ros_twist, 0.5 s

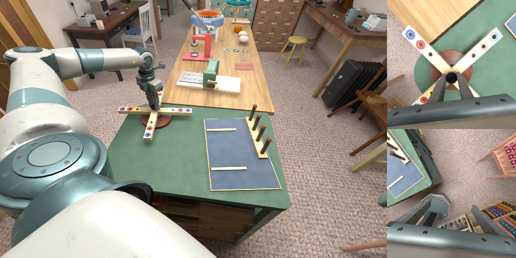R 467 -233 296, 0 0 -100, 0 -100 0, 128. L 481 648 85, 1 0 -100, 7 -100 0, 32. Base. Head 41 48. Camera 114 54 648, 50 44 -74, 66 -75 0

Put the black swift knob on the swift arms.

right_twist: {linear: {x: 0.000, y: 0.000, z: 0.000}, angular: {x: 0.00, y: 0.00, z: 0.00}}
right_gripper: {position: 0.128}
left_twist: {linear: {x: 0.001, y: -0.001, z: 0.000}, angular: {x: 0.00, y: 0.00, z: 0.03}}
left_gripper: {position: 0.045}
cmd_vel: {linear: {x: 0.000, y: 0.000}, angular: {z: 0.000}}
head: {pan: 0.00, tilt: 0.00}
